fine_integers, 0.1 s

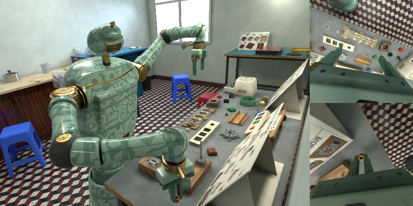R 586 -250 56, 1 -1 -100, -51 -86 0, 15. L 426 385 301, 0 0 -100, 0 100 0, 110. Base. Camera 807 -653 581, -51 76 -39, 85 53 -8
58585,-25037,5565,30268,-8215,133,1464,42610,38531,30087,16,-31411,-2,11000,0,0,0

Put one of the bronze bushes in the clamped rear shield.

55829,-21701,9006,30254,-8215,67,0,42588,38547,30090,17,-31418,4,11000,1,-1,0
